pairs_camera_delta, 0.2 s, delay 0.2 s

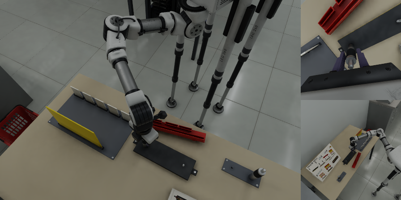R -23 163 830, 3 53 85, 70 59 -39, 35. Base. Camera 869, -3 -54 -84

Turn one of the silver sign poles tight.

position x=+0 y=+1 z=+0 rotation rx=-1.6 ry=-29.8 rz=-47.4 | base forward=+0 left=+0 turn_left=+0.0
